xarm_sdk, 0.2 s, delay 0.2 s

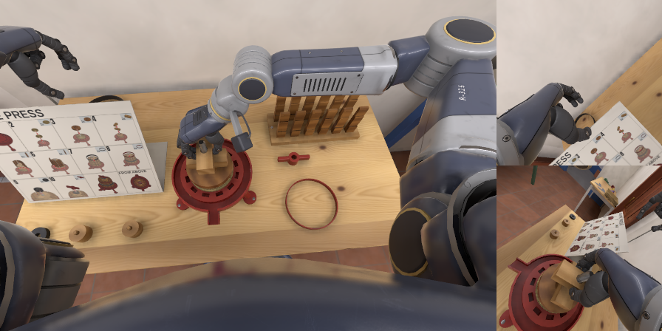R 352 78 217, 0 0 -100, -2 100 0, 35, tips 15 23 124, 23 72 125, 6 72 125, -10 42 56, -22 42 51. L 470 340 354, 17 -4 -98, -96 21 -18, 52, tips 15 -13 124, 24 -80 126, 6 -80 125, -10 -40 66, -21 -39 60. Base. Head -5 65. Camera 93 -4 678, 42 -4 -91, -9 -100 0
right.set_servo_cartesian([352.3, 78.1, 216.7, 179.8, 0.0, -178.9])
right.set_gripper_position(306)
right.move_thumb(15.0, 22.8, 123.9)
right.move_index(23.3, 72.2, 125.3)
right.move_middle(5.9, 72.5, 124.9)
right.move_ring(-10.3, 42.5, 56.2)
right.move_little(-22.1, 42.1, 50.5)
left.set_servo_cartesian([470.0, 339.9, 353.9, -169.9, 0.0, -102.2])
left.set_gripper_position(460)
left.move_thumb(15.1, -13.0, 124.3)
left.move_index(24.1, -80.0, 125.7)
left.move_middle(6.4, -80.0, 125.0)
left.move_ring(-9.9, -40.2, 66.2)
left.move_little(-21.1, -38.8, 59.8)
base.move(0.0, 0.0, 0.0)
head.move(-5.1, 65.0)

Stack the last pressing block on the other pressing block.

right.set_servo_cartesian([352.4, 77.4, 215.6, 179.9, 0.0, -178.9])
right.set_gripper_position(452)
right.move_thumb(14.9, 12.4, 124.0)
right.move_index(24.0, 81.1, 125.3)
right.move_middle(5.9, 82.3, 125.0)
right.move_ring(-10.2, 41.8, 59.1)
right.move_little(-22.1, 40.1, 54.5)
left.set_servo_cartesian([470.3, 339.2, 353.8, -169.9, 0.0, -102.2])
left.set_gripper_position(463)
left.move_thumb(15.0, -13.1, 124.4)
left.move_index(24.1, -80.1, 125.6)
left.move_middle(6.3, -79.7, 125.0)
left.move_ring(-9.9, -40.2, 65.6)
left.move_little(-20.9, -38.7, 59.8)
